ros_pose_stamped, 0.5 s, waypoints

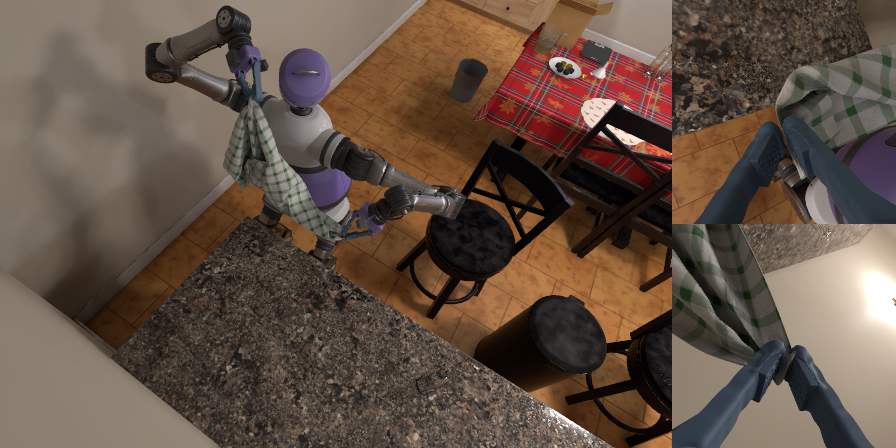R 304 33 536, 53 73 -42, -20 60 78, 2. L 310 371 196, 39 -46 -80, -10 -88 46, 2. Camera 927 593 1249, -50 -21 -84, -54 84 11
right_pose: {position: {x: 0.3038, y: 0.0328, z: 0.5355}, orientation: {x: 0.036, y: 0.843, z: 0.448, w: 0.295}}
right_gripper: {position: 0.0019}
left_pose: {position: {x: 0.3102, y: 0.3713, z: 0.1965}, orientation: {x: 0.948, y: 0.001, z: 0.206, w: 0.243}}
left_gripper: {position: 0.0017}

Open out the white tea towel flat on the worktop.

right_pose: {position: {x: 0.3059, y: 0.0299, z: 0.5743}, orientation: {x: 0.036, y: 0.828, z: 0.473, w: 0.300}}
right_gripper: {position: 0.0000}
left_pose: {position: {x: 0.3160, y: 0.2976, z: 0.1496}, orientation: {x: 0.934, y: 0.001, z: 0.123, w: 0.335}}
left_gripper: {position: 0.0000}
